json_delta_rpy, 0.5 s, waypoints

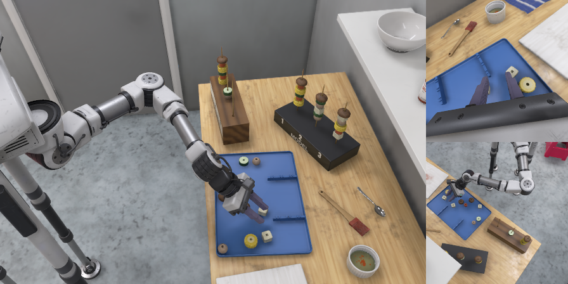R 672 -384 69, 43 -56 -71, -79 -62 0, 36. Base. Camera 277 -837 1044, 33 58 -74, 84 -54 -5

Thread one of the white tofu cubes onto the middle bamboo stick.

{"arm": {"position": {"x": 36.2, "y": 36.5, "z": 0.6}, "rotation": {"roll": -0.1, "pitch": 0.0, "yaw": 0.0}}, "base": {"forward": 0.1, "left": 0.1, "turn_left": 0.0}}
